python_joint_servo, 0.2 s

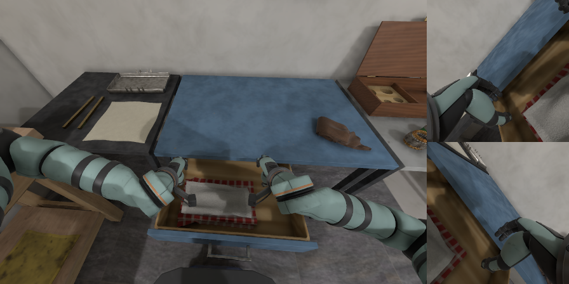R joints 42 48 -49 137 47 -116 105, 448 -140 816, 19 -5 -98, 98 7 19, 50, tips 12 8 105, 18 71 105, 3 71 105. L joints 82 56 -92 137 52 -104 140, 439 115 813, 17 -1 -98, -98 6 -17, 35, tips 13 -16 104, 18 -63 105, 3 -64 105. Torso joints 175. Base. Head 2 38. Camera 190 3 1286, 64 3 -77, 3 -100 -1
right.servo_j([0.739, 0.834, -0.849, 2.392, 0.829, -2.023, 1.840])
right.gripper.move(0.050)
right.move_thumb(0.012, 0.008, 0.105)
right.move_index(0.018, 0.071, 0.105)
right.move_middle(0.003, 0.071, 0.105)
left.servo_j([1.433, 0.986, -1.606, 2.398, 0.904, -1.821, 2.438])
left.gripper.move(0.035)
left.move_thumb(0.013, -0.016, 0.104)
left.move_index(0.018, -0.063, 0.105)
left.move_middle(0.003, -0.064, 0.105)
torso.move(0.175)
base.move(0.000, 0.000, 0.000)
head.move(0.036, 0.663)

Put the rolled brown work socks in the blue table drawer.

right.servo_j([0.764, 1.030, -0.793, 2.371, 0.840, -1.749, 1.619])
right.gripper.move(0.055)
right.move_thumb(0.012, 0.006, 0.105)
right.move_index(0.018, 0.073, 0.105)
right.move_middle(0.003, 0.073, 0.105)
left.servo_j([1.458, 1.041, -1.591, 2.398, 0.907, -1.744, 2.369])
left.move_thumb(0.013, -0.015, 0.104)
head.move(0.035, 0.661)
